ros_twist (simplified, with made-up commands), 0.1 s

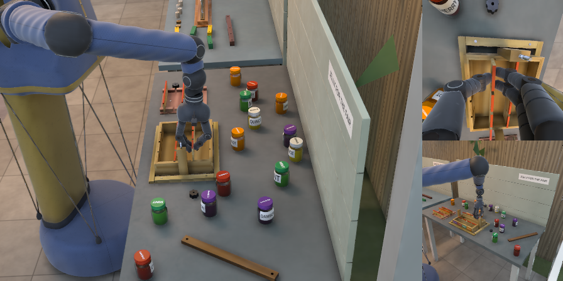R 679 -299 97, -9 -3 -100, -96 -25 10, 0, tips 0 -11 176, 15 11 177, -15 12 178. Base. Camera 1214 -1734 1185, -25 78 -58, 96 27 -6

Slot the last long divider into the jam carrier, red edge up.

twist: {linear: {x: -0.008, y: -0.005, z: -0.018}, angular: {x: 0.00, y: 0.00, z: 0.00}}
gripper: {position: 0.000}
thumb: {thumb_x: 0.000, thumb_y: 0.000, thumb_z: 0.000}
index: {index_x: 0.000, index_y: 0.000, index_z: 0.000}
middle: {middle_x: 0.000, middle_y: 0.000, middle_z: 0.000}
cmd_vel: {linear: {x: 0.000, y: 0.000}, angular: {z: 0.00}}
